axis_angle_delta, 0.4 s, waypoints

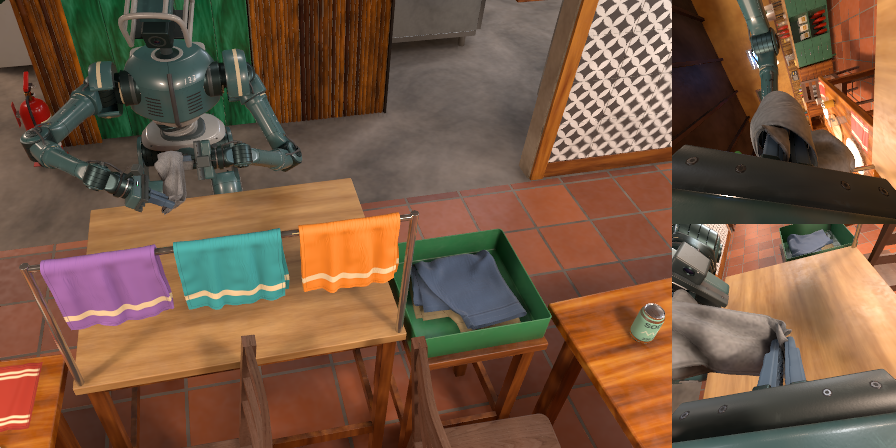R 556 -39 1045, 1 82 -58, 100 0 2, 5. L 437 -25 1090, 0 -100 1, 49 -1 -87, 4. Base. Camera 1953 112 2242, -70 17 -69, 22 98 1

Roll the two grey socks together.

right position: -1.0 0.2 -2.2; rotation: 1.00 0.07 0.00 2.8; gripper: 0.0
left position: 0.0 0.0 0.0; rotation: -0.34 -0.94 0.03 0.1; gripper: 0.3
base: 0.0 0.0 0.0
